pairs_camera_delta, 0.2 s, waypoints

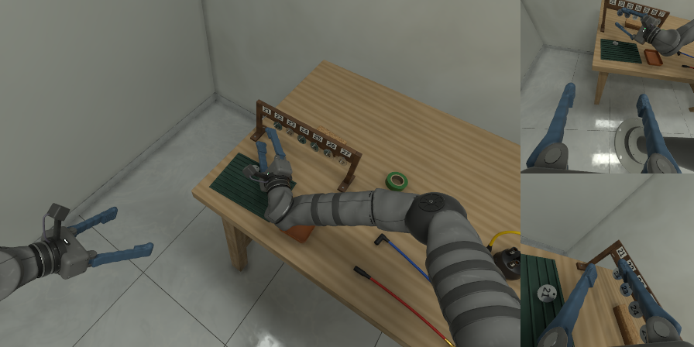R 18 -100 934, -16 -77 61, 47 -61 -64, 44. L -301 132 721, 54 -13 83, 75 52 -40, 124. Camera 829, 0 -56 -83

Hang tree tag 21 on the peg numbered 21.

R: position x=-30 y=+48 z=+10 rotation rx=-27.8 ry=-27.3 rz=+34.8 grip=-8
